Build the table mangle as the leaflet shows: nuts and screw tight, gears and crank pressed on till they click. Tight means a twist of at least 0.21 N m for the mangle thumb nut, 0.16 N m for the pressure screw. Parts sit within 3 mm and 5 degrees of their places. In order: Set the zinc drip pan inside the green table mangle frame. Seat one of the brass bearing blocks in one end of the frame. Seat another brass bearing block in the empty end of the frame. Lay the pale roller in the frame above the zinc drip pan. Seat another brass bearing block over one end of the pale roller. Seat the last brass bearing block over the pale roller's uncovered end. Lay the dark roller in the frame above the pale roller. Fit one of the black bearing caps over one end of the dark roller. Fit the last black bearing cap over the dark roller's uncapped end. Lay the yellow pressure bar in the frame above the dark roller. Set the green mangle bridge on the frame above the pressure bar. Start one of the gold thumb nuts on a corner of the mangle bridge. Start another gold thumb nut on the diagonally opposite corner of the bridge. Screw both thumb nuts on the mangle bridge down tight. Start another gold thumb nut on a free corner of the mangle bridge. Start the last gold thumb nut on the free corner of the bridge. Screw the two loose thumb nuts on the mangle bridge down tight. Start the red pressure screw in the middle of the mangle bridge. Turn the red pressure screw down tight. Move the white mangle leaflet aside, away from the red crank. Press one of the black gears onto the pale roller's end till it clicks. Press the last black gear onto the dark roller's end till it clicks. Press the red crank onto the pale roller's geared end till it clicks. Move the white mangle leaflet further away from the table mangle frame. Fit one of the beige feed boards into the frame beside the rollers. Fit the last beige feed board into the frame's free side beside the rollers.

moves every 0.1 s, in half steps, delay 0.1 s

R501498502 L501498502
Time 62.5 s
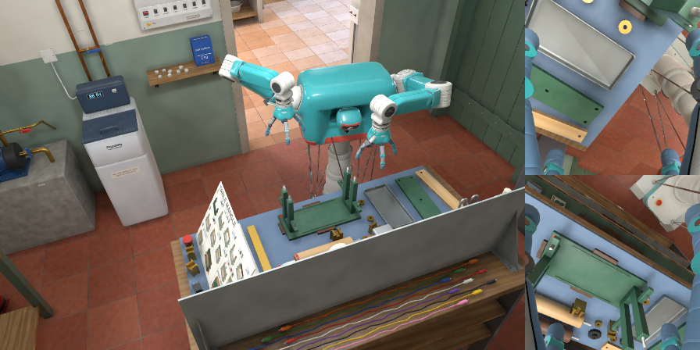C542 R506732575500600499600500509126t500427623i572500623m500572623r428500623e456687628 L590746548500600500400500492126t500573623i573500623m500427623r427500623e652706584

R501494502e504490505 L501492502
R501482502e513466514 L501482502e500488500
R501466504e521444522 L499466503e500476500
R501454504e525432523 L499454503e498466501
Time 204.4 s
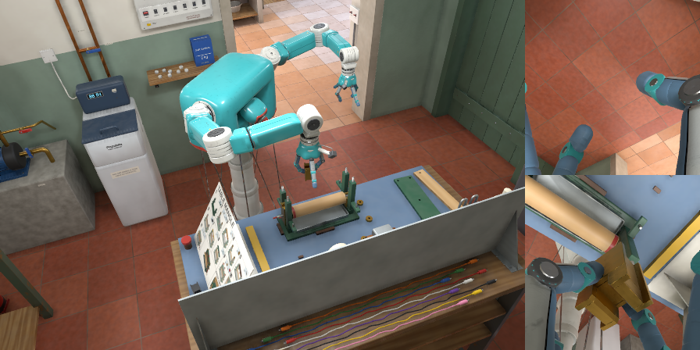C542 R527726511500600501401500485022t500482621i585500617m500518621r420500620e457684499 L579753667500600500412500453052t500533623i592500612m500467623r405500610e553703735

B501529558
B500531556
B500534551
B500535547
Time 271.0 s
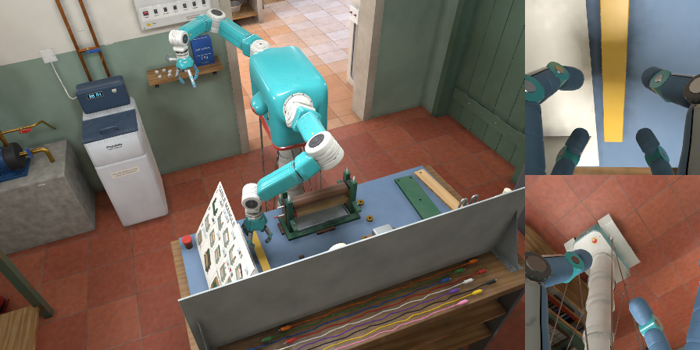C542 R392730693500600501590500543045t500471623i593500612m500529623r407500611e428684754 L473786488500600500546500589062t500537623i537500623m500463623r462500623e534692494

hold
L500498500
hold
L503508501
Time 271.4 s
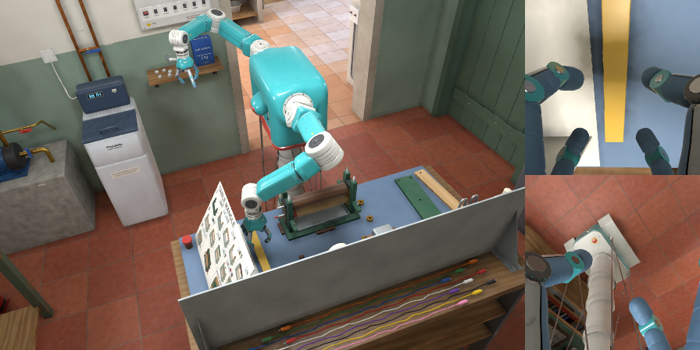C542 R392730693500600501590500543045t500471623i593500612m500529623r407500611e428684754 L472786488500600500546500589062t500537623i537500623m500463623r462500623e533692494

L503532501
L503556501
L503576501500502500500
L503570501
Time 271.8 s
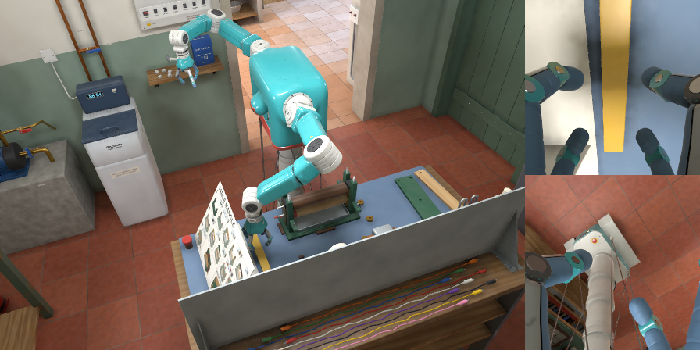C542 R392729693500600501590500543045t500471623i593500612m500529623r407500611e428684754 L473792488500600500545500589062t500537623i537500623m500463623r462500623e532697493

L503538501
hold
hold
hold
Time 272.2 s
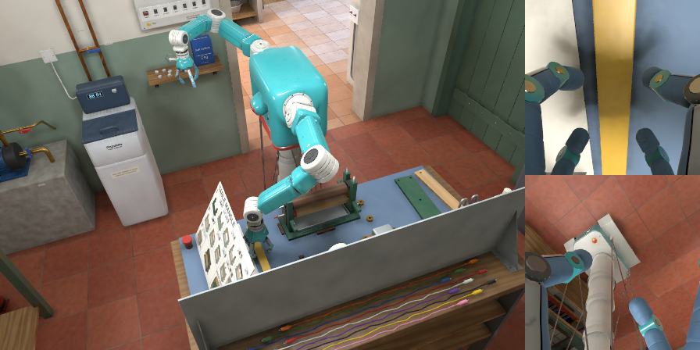C542 R392729693500600501590500543045t500471623i593500612m500529623r407500611e428684754 L473802488500600500546500589062t500537623i537500623m500463623r462500623e530703491

hold
hold
L502502499
L502506499
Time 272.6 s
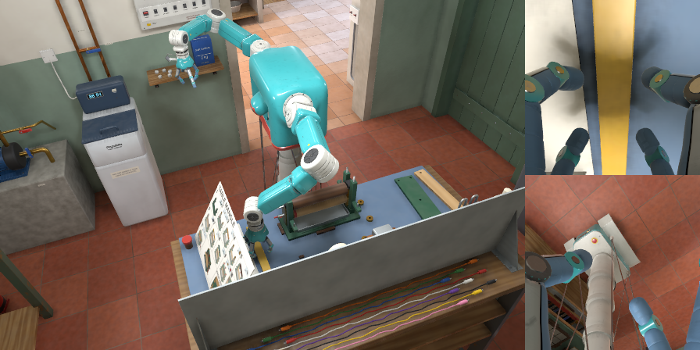C542 R392730693500600501590500543045t500471623i593500612m500529623r407500611e428684754 L473802488500600500546500589062t500537623i537500623m500463623r462500623e530703491

L503510501
L501510502
L501510502
L502510499
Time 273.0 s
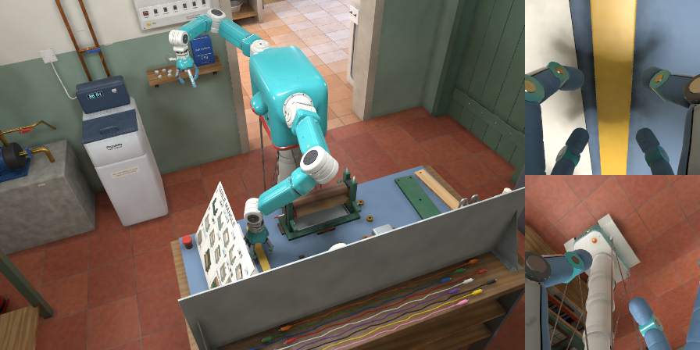C542 R392729693500600501590500543045t500471623i593500612m500529623r407500611e428684754 L473804488500600500546500589062t500537623i537500623m500463623r462500623e530705491

L502508499
L502508499
L503510501
L503510501
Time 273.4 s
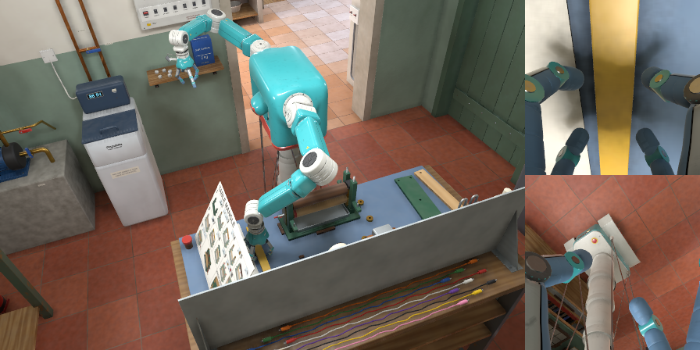C542 R392729693500600501590500543045t500471623i593500612m500529623r407500611e428684754 L473807488500600500546500589062t500537623i537500623m500463623r462500623e529706491

L500508500
L500508500
L501510502
L503510501
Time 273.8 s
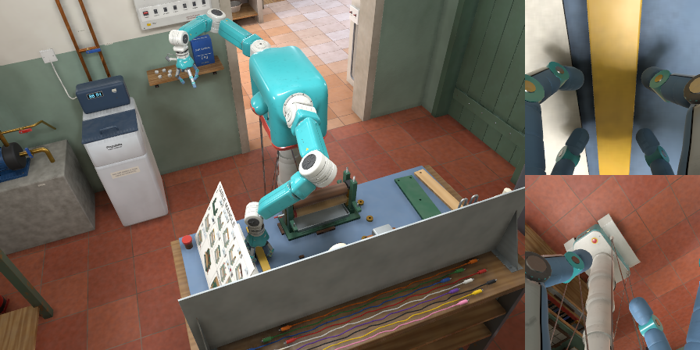C542 R392730693500600501590500543045t500471623i593500612m500529623r407500611e428684754 L473809488500600500546500589062t500537623i537500623m500463623r462500623e528708491

L502508499
L500508500
L500506500
hold
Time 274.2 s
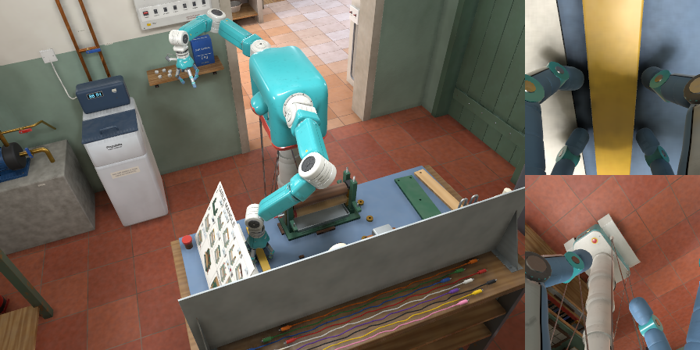C542 R392729693500600501590500543045t500471623i593500612m500529623r407500611e428684754 L473812488500600500546500589062t500537623i537500623m500463623r462500623e528710491

hold
Lt500499500m500501500
Lt500491500i491500500m500509500r509500500
Lt500495499i494500499m500507499r506500499
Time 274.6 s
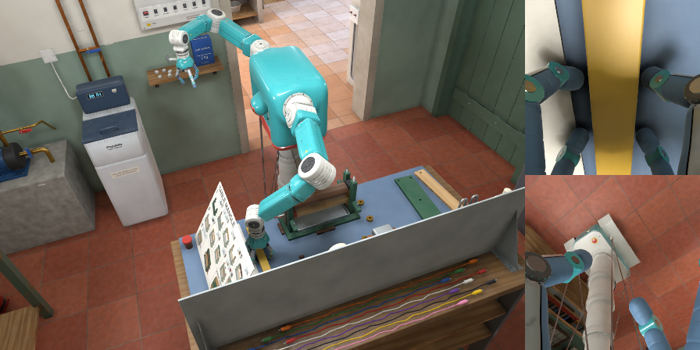C542 R392729693500600501590500543045t500471623i593500612m500529623r407500611e428684754 L473812488500600500546500589062t500537623i537500623m500463623r462500623e528711491

Lt500483495i476500492m500524492r524500492
Lt500500501i496500500m500505500r504500500
Lt500498500i497500500m500503500r503500500
Lt500484494i479500492m500521491r522500491
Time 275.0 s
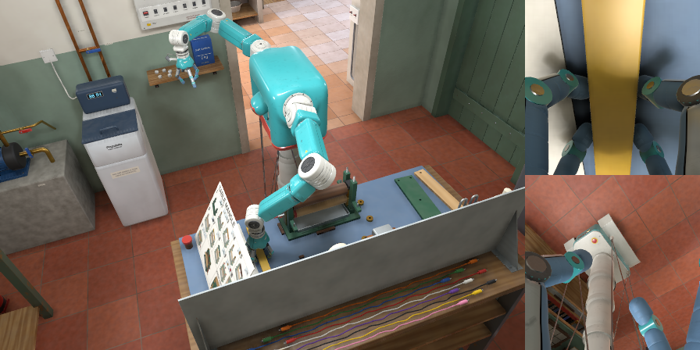C542 R392729693500600501590500543045t500471623i593500612m500529623r407500611e428684754 L473812488500600500546500589044t500530622i528500621m500472622r471500622e528711491

Lt500471484i462500477m500538476r539500476
Lt500467480i458500469m500543468r544500468
Lt500469481i459500470m500542470r542500470
Lt500470482
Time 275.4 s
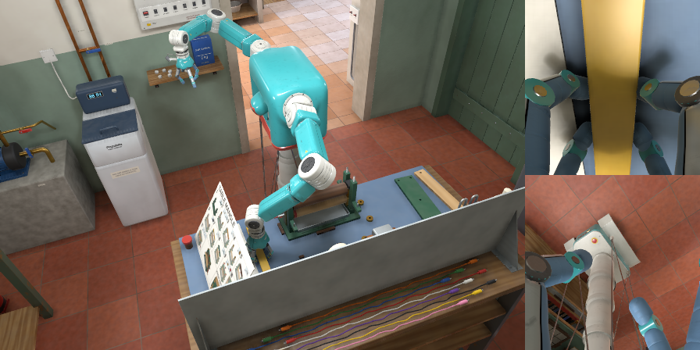C542 R392729693500600501590500543045t500471623i593500612m500529623r407500611e428684754 L473812488500600500546500589041t500527622i527500622m500473622r472500622e528711491

hold
hold
L501470502
L501438502
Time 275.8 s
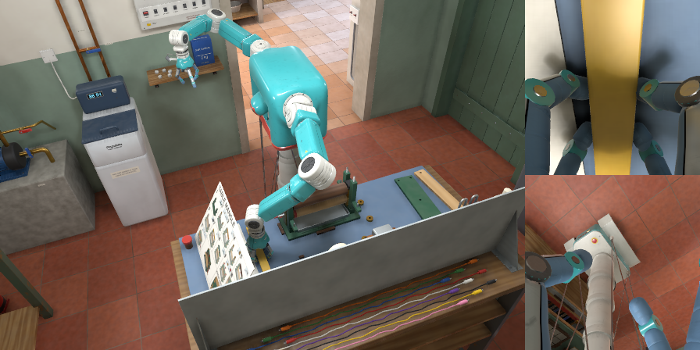C542 R392729693500600501590500543045t500471623i593500612m500529623r407500611e428684754 L473812488500600500546500589041t500527621i527500622m500473622r472500622e528711491

L500406500
L503386501
L502374499
L501374502502498499500
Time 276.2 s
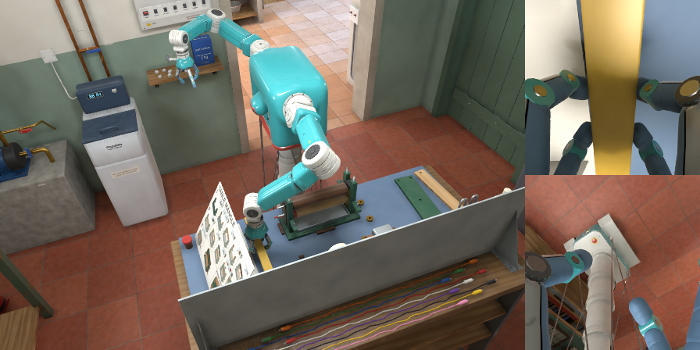C542 R392729693500600501590500543045t500471623i593500612m500529623r407500611e428684754 L473794488500600500546500589041t500527621i527500622m500473622r472500622e532698492

L501374502
L501374502
L496374508
L489378517500498500500
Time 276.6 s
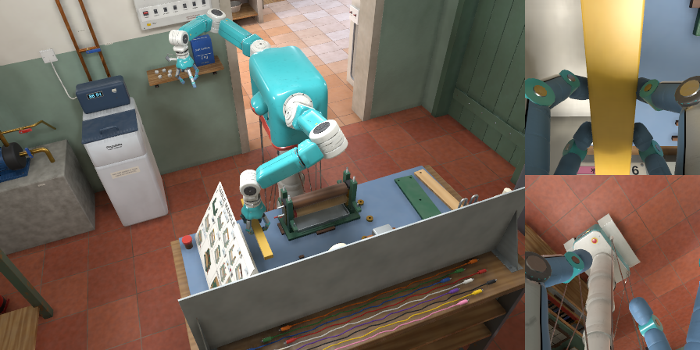C542 R392730693500600501590500543045t500471623i593500612m500529623r407500611e428684754 L473767488500600500546500589041t500527621i527500622m500473622r472500622e538682498

L472392535
L454410556500496500500
L438436577
L429462588500496500500e427568460
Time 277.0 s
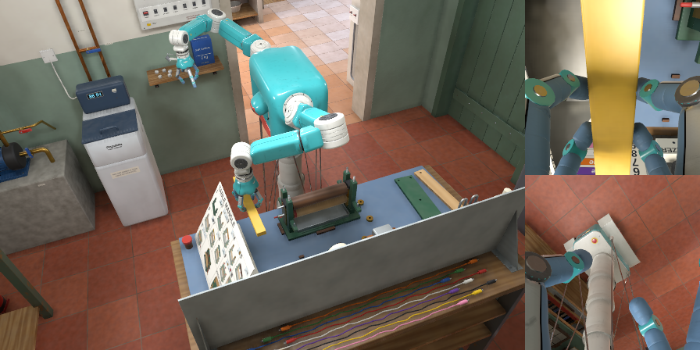C542 R392729693500600501590500543045t500471623i593500612m500529623r407500611e428684754 L467744496500600500544500590041t500527621i527500622m500473622r472500622e539679499

L424480592500496500500t500471483i459500471m500541470r542500471e398576464
R500498500 L421486595500496500500e383570475
L422490597502496499500e374558491
L424488597502496499500e371546507
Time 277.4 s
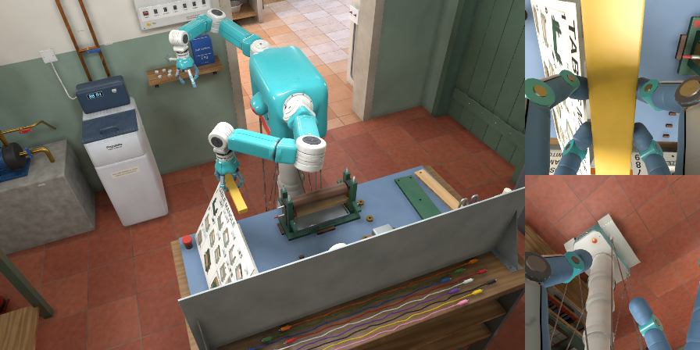C542 R392730693500600501590500543045t500471623i593500612m500529623r407500611e428684754 L450739515500600500542500591041t500527621i527500622m500473622r472500622e519694492

L424488597501496502500e376532520
L424488597501496502500e382510533
L424488597e387484546
L424488597500496500500e394480554
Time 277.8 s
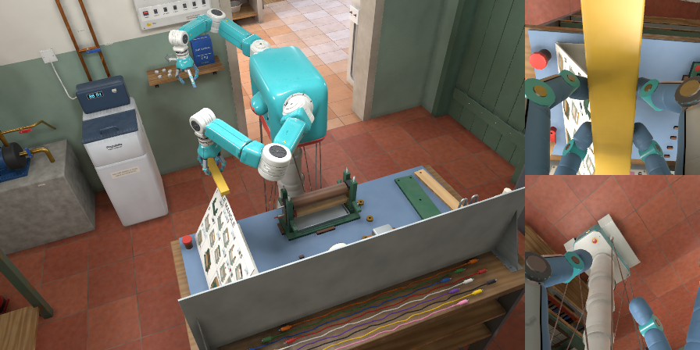C542 R392729693500600501590500543045t500471623i593500612m500529623r407500611e428684754 L433737536500600500539500592041t500527621i527500622m500473622r472500622e491701496

L424488597e401474562
L424488597501496502500e406476571
L424486597501496502500e413484577
L424488597
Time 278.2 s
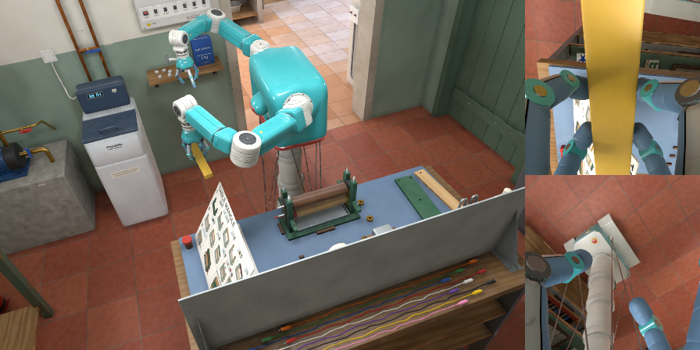C542 R392730693500600501590500543045t500471623i593500612m500529623r407500611e428684754 L418735554501600500537500593041t500527621i527500622m500473622r472500622e469696509

L424488597501498502500
L425488594501496502500
L428488591501496502500
L433488587501496502500
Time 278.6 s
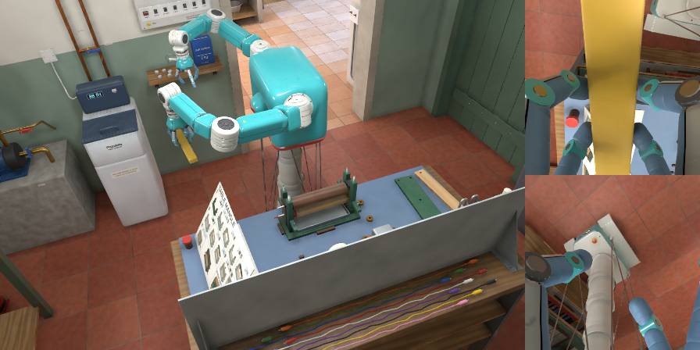C542 R392730693500600501590500543045t500471623i593500612m500529623r407500611e428684754 L399733578500600500534500594041t500527621i527500622m500473622r472500622e452694530

L445490572
L461490552
L481492526
L496496506
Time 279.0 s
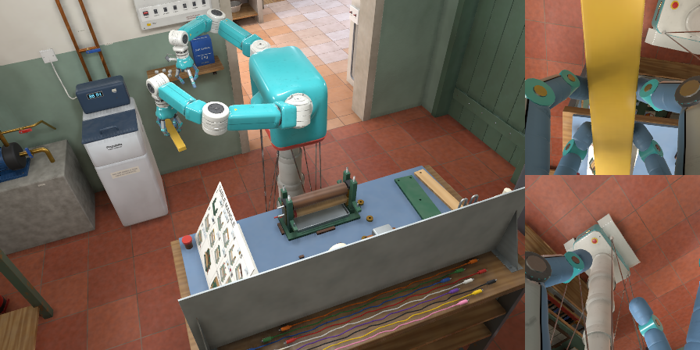C542 R392730693500600501590500543045t500471623i593500612m500529623r407500611e428684754 L387732593500600500533500595041t500527621i527500622m500473622r472500622e444692550

hold
hold
hold
hold
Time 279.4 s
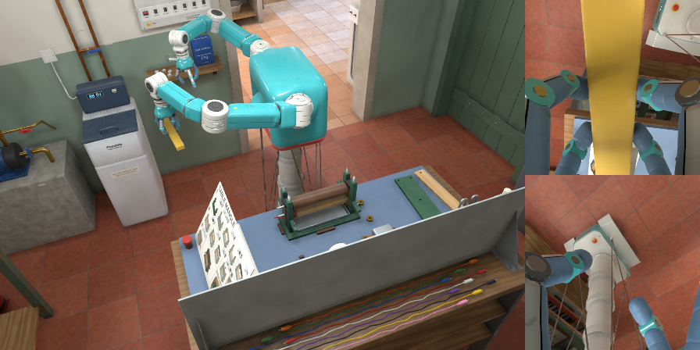C542 R392730693500600501590500543045t500471623i593500612m500529623r407500611e428684754 L386731594500600500533500595041t500527621i527500622m500473622r472500622e443692552

L504496501
hold
hold
hold
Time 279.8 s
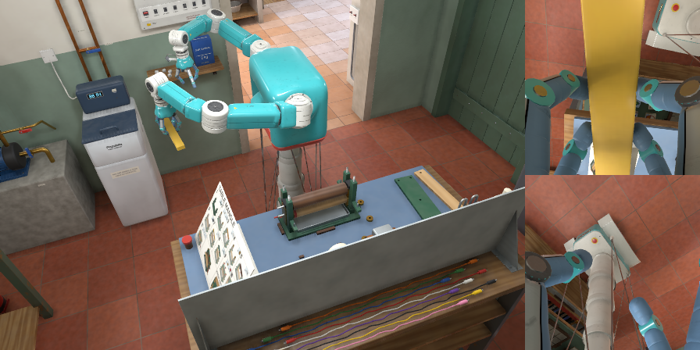C542 R392730693500600501590500543045t500471623i593500612m500529623r407500611e428684754 L386731594500600500533500595041t500527621i527500622m500473622r472500622e443692551

R504498499 L504496499 B500499502
B500499507
Lt500472484i459499470m499541470r542499471 B499499514
B497499523
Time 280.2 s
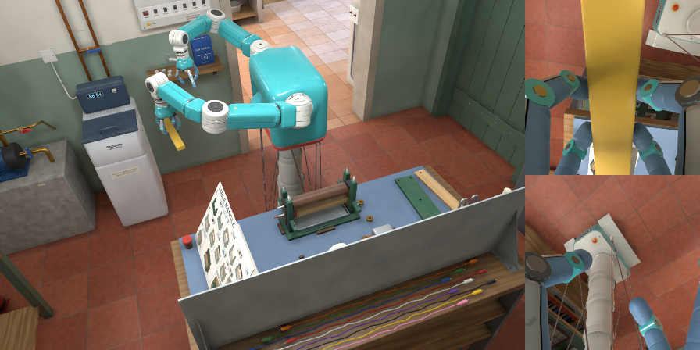C542 R392730693500600501590500543045t500471623i593500612m500529623r407500611e427684753 L386731594500600500532500595041t500527621i527500622m500473622r472500622e444692551

L504494499500498500500 B496500529
R504496499 B496501534
B496502541
B495504548
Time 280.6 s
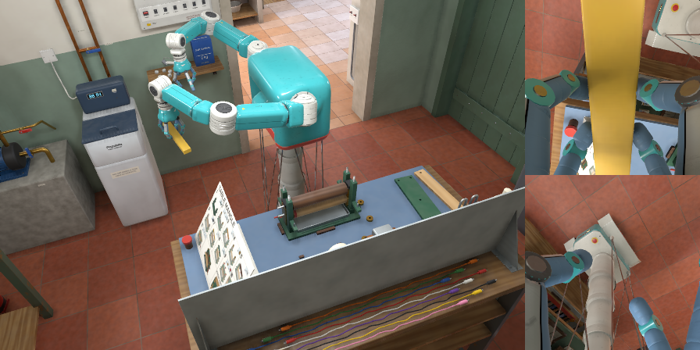C542 R389730684500600501587500550045t500471623i593500612m500529623r407500611e419684748 L392731585500600500524500597041t500527621i527500622m500473622r472500622e452692547

R499498498500498500500 L501498497 B494505554
B493506560
B493508566
B493510573
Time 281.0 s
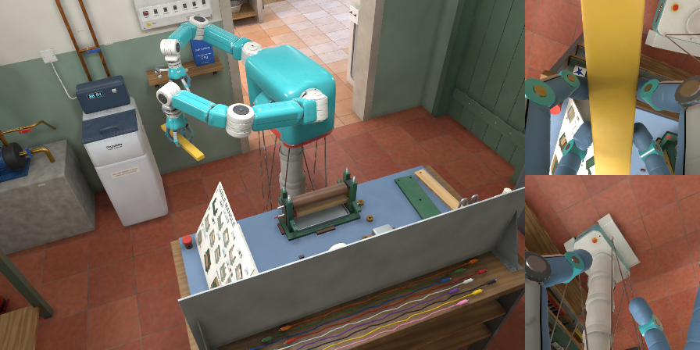C542 R386730670500600501579500561045t500471623i593500612m500529623r407500611e406684736 L401731572500600500511500599041t500527621i527500622m500473622r472500622e468692542

R499498498 L499498498 B492512580
B492514586
L503496501 B492516592
R501498497 B492518595
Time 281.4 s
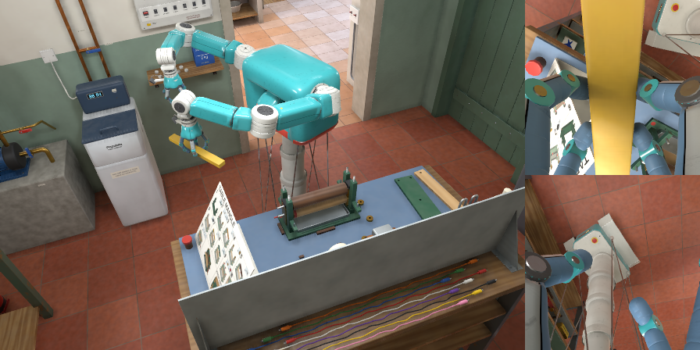C542 R384730646500600501564500577045t500471623i593500612m500529623r407500611e391684717 L420731554500600500490500599041t500527621i527500622m500473622r472500622e490692539

B493520602
L502498499 B494523607
B494525603
Li459499469m499541469r542499470 B494527599
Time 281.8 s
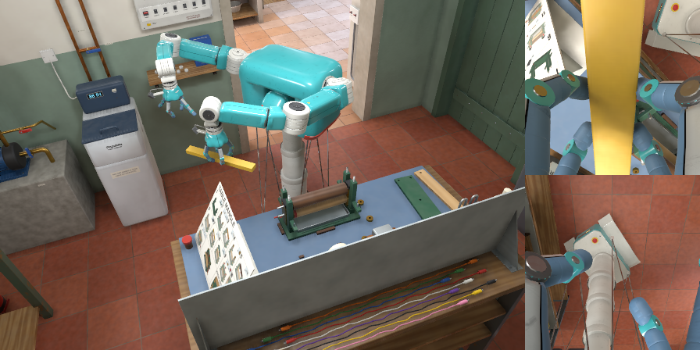C542 R389730619500600500544500590045t500471623i593500612m500529623r407500611e378684689 L446731538500600500466500594041t500527621i527500622m500473622r472500622e517692540

Li459499469m499541469r542499470 B494530598
L500496500i459499469m499541469r542499470 B494533594
B494536591
B494538590
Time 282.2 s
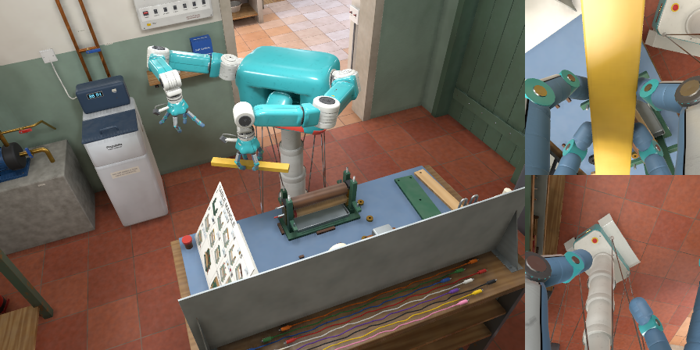C542 R399730592499600500520500598045t500471623i593500612m500529623r407500611e372684657 L474731528500600500444500583041t500527621i527500622m500473622r472500622e543692547

B493541582
B493544575
Li459499469m499541469r542499470 B493546577
Li459499469m499541469r542499470 B494548571
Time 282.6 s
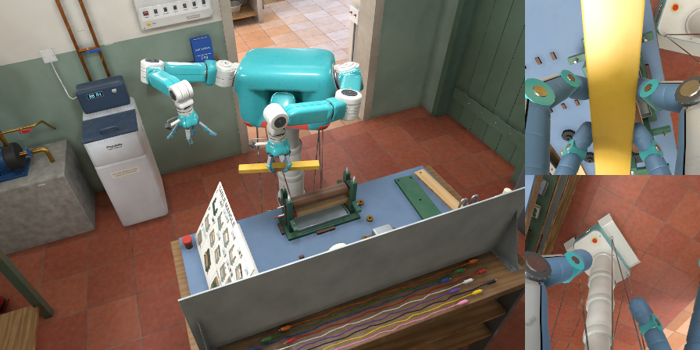C542 R412730570499600500498500600045t500471623i593500612m500529623r407500611e372684627 L500731524500600500427500569041t500527621i527500622m500473622r472500622e563692558

Li459499469m499541469r542499470 B494551560
R499498503 L498496501i459499469m499541469r542499470 B494553551
Li459499469m499541469r542499470 B495555539
Li459499469m499541469r542499470 B495557535
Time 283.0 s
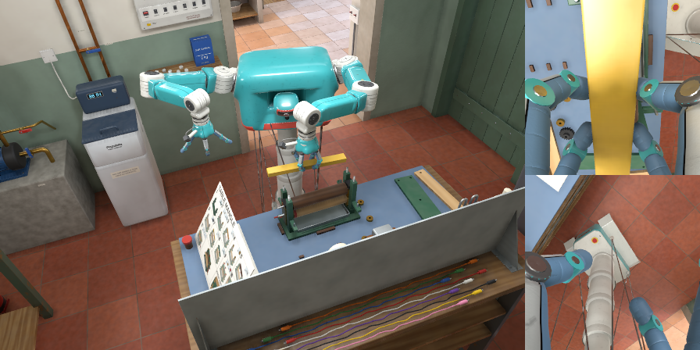C542 R428730553499600500480500598045t500471623i593500612m500529623r407500611e377684602 L523732524500600500416500554041t500527621i527500622m500473622r472500622e578692569

L503496501i459499469m499541469r542499470 B495559525
L499500498i459499469m499541469r542499470 B495561513
Lt500472485i459499469m499541469r542499470 B495561515
Li459499469m499541469r542499470 B495561515
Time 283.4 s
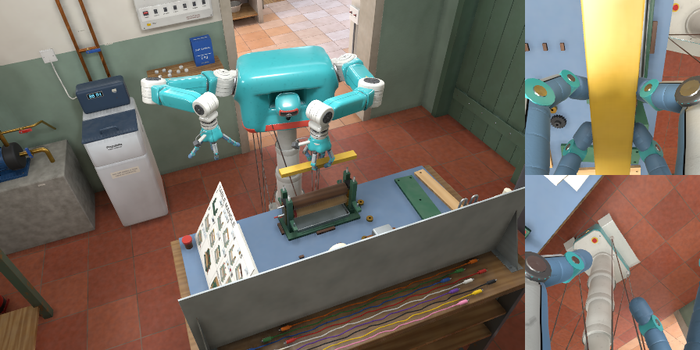C542 R435730547499600500472499596045t500471623i593500612m500529623r407500611e381684592 L532732524500600500412500547041t500527621i527500622m500473622r472500622e584692574

R503496503 Li459499469m499541469r542499470
Li459499469m499541469r542499470
R495498504500502500500 Li459499469m499541469r542498470
Li459499469m499541469r542498470
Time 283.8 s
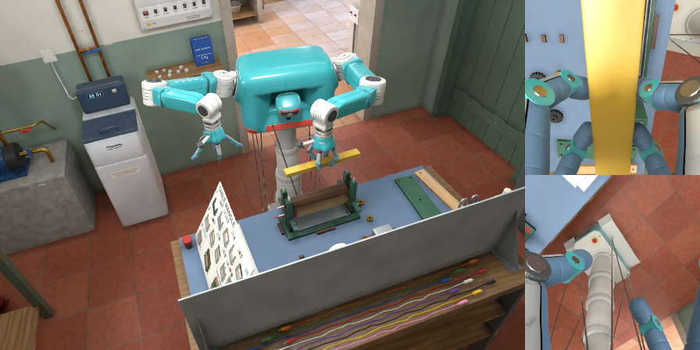C542 R438730544499600500469500595045t500471623i593500612m500529623r407500611e382684588 L536732525500600500410500544041t500527621i527500622m500473622r472500622e586692576

Li459498469m499541469r542498470
Li459498469m499541469r542498470
Li459498469m499541469r542498470
Li459498469m499541469r542498470
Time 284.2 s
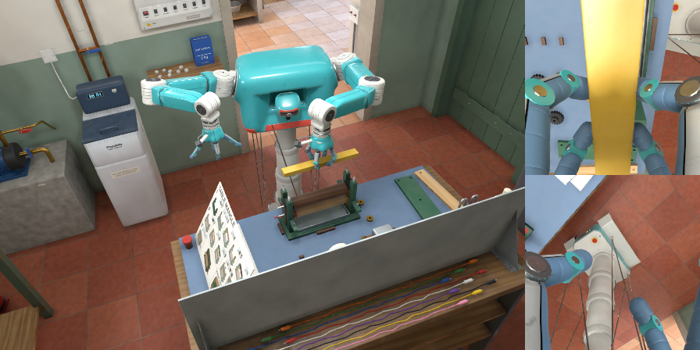C542 R437729546499600500471500596045t500471623i593500612m500529623r407500611e382684589 L534731526500600500411500545041t500527621i527500622m500473622r472500622e585692576

Li459498469m499541469r542498470
Li459498469m499541469r542498470 B500500500
L501512508i459498469m499541469r542498470
L498536511i459498469m499541469r542498470
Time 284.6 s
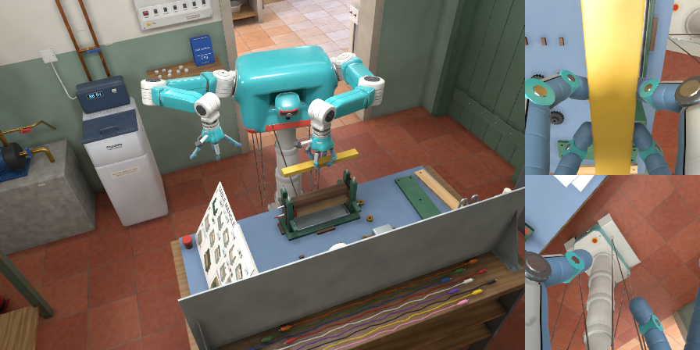C542 R437729546499600500472500596045t500471623i593500612m500529623r407500611e382684590 L533731525500600500411500546041t500527621i527500622m500473622r472500622e584692574

R507500495500498500500 L507564519i459498469m499541469r542498470
L509580533i459498469m499541469r542498470
R500494506 L500576532500502500500i459498469m499541469r542498470
R495496504500502500500 L493562522i459498469m499541469r542498470
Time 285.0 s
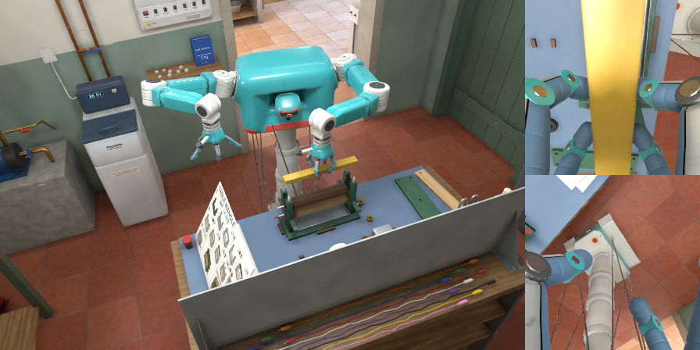C542 R438730545499600500470500595045t500471623i593500612m500529623r407500611e382684588 L535744529500600500411500545041t500527621i527500622m500473622r472500622e591699575

R496498501 L495538510i459498469m499541469r542498470
L499514504i459498469m499541469r542498470
R499496504 Li459498469m499541469r542498470
L497494503i459498469m499541469r542498470
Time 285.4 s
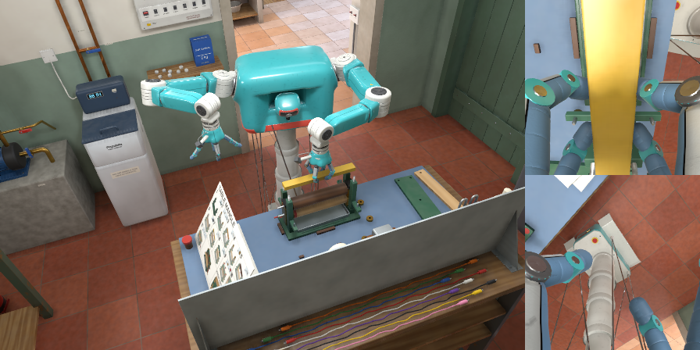C542 R438730545499600500471500596045t500471623i593500612m500529623r407500611e382684589 L534754532500600500411500546041t500527621i527500622m500473622r472500622e593704576

R497498503 Li459498469m499541469r542498470
L498496501500502500500i459498469m499541469r542498470
Li459498469m499541469r542498470
L499502503i459498469m499541469r542498470
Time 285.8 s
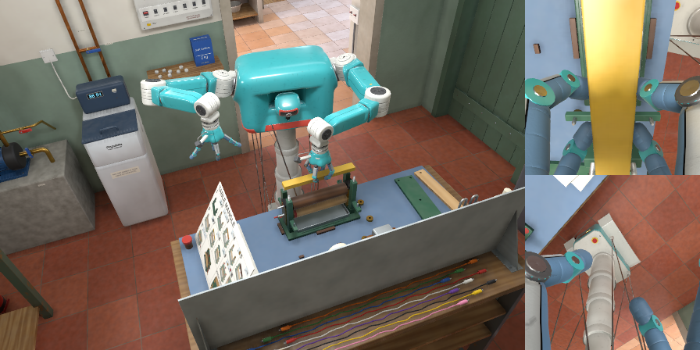C542 R437730545499600500471500596045t500471623i593500612m500529623r407500611e382684589 L534754532500600500411500546041t500527621i527500622m500473622r472500622e592704576

L499522503i459498469m499541469r542498470
L501542502499500498500i459498469m499541469r542498470
L501540502i459498469m499541469r542498470
L499530503i459498469m499541469r542498470
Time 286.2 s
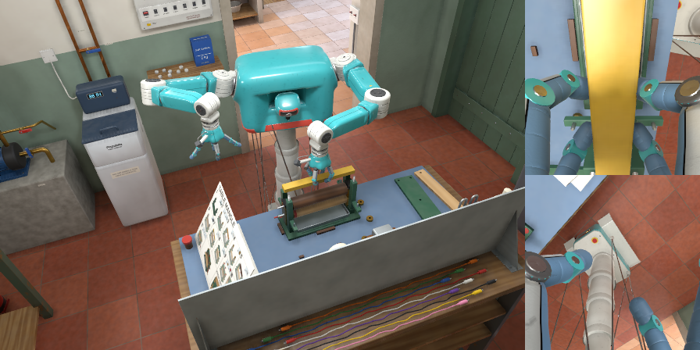C542 R437730545499600500471500596045t500471623i593500612m500529623r407500611e382684589 L534759532501600500412500547041t500527621i527500622m500473622r472500622e592707575

L499522503i459498469m499541469r542498470
L501522502i459498469m499541469r542498470
L501526502i459498469m499541469r542498470
L501530502i459498469m499541469r542498471
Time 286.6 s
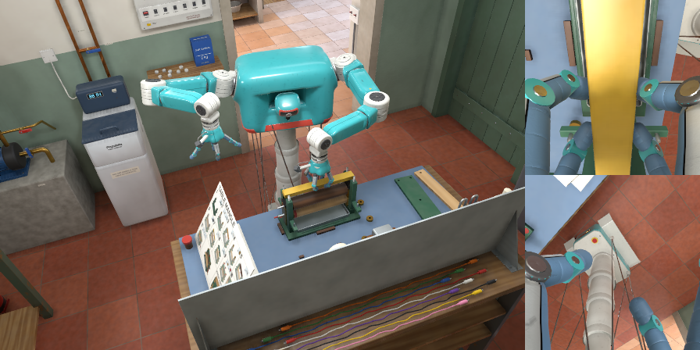C542 R437730545499600500471500596045t500471623i593500612m500529623r407500611e382684589 L534765532501600500412501547041t500527621i527500622m500473622r472500622e592710575

L500528500i459498469m499541469r542498471
L501520502i459498469m499541469r542498471
L501508502i459498469m499541469r542498471
Li459498469m499541469r542498471
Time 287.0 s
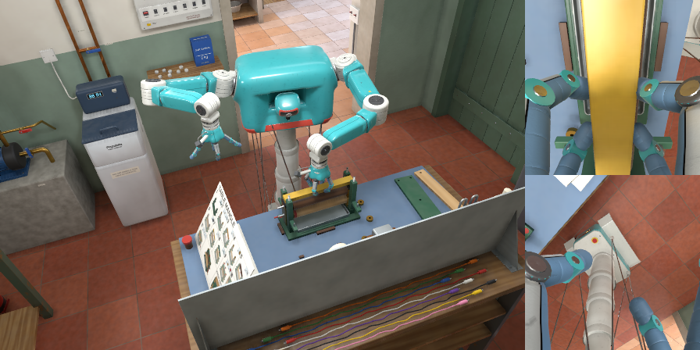C542 R437730545499600500471500596045t500471623i593500612m500529623r407500611e382684589 L534772532501600500411501546041t500527621i527500622m500473622r472500622e592713576

Lt500472486i459498469m498541469r542498471
Li459498469m498541469r542498471
Li459498469m498541469r542498471
L501496502i460498469m498541469r541498471
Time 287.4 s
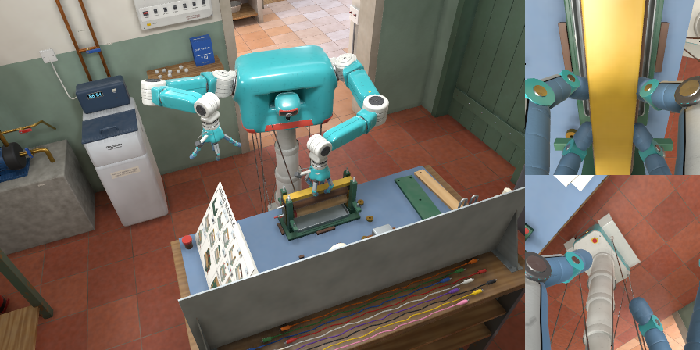C542 R437730545499600500471500596045t500471623i593500612m500529623r407500611e382684589 L534772532501600500411501546041t500527622i527500622m500473622r472500622e592714576

L503494503t500473486i460498470m498541470r541498472
Li460498470m498540470r541498472
Li460498471m498540471r541498472
Li460498471m498540470r541498472
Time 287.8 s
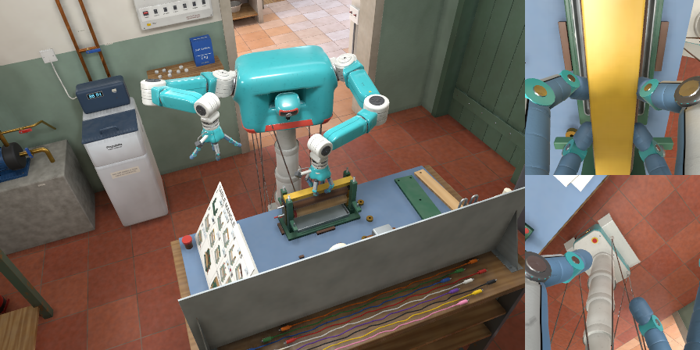C542 R437730545499600500471500596045t500471623i593500612m500529623r407500611e382684589 L534772532501600500411501546041t500527622i527500622m500473622r472500622e592713576

Li460498471m498540471r541498472
Lt500475488i463498477m498539474r539498475
L501498502t500489498i476498490m498523490r523498491
Lt500526505i515498506m499485506r486498506
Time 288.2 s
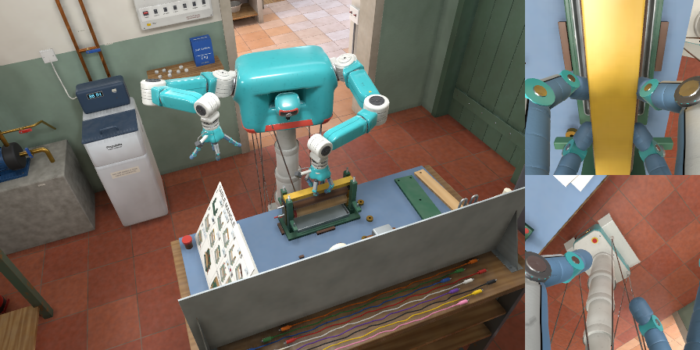C542 R437730545499600500471500596045t500471623i593500612m500529623r407500611e382684589 L534772532501600500411501546041t500527622i527500622m500473622r472500622e592713576

Lt500562492i556499497m500444497r444499496
Lt500571479i575500479m500425479r426500478
Lt500549478i560500477m500440477r442500478
Lt500522482i532500479m500468479r469500478
